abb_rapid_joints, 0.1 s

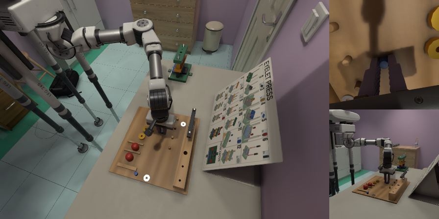R joints -28 92 98 98 89 82 21, 729 -182 22, 0 0 -100, -100 1 0, 14. Torso joints 609. Base. Camera 851 -489 639, -19 56 -81, 97 26 -5
MoveAbsJ [-28.3,91.8,97.9,98.3,89.2,82.0,20.7], vmax, fine, tool0;
g_MoveTo 14.1;
Set_torso [608.5];
Set_base [0.0,0.0,0.0];

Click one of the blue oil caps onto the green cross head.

g_MoveTo 0.0;
